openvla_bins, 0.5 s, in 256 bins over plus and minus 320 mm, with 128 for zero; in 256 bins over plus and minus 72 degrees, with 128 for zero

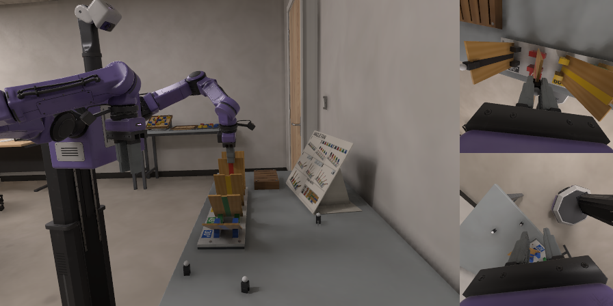R -247 36 787, 5 98 19, -83 -6 55, 30. L 4 22 1271, 6 89 46, -6 46 -89, 15. Base. Camera 472, -5 -98 -19

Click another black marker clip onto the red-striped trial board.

128 128 128 128 128 128 81 128 132 131 128 128 128 0 128 128 128
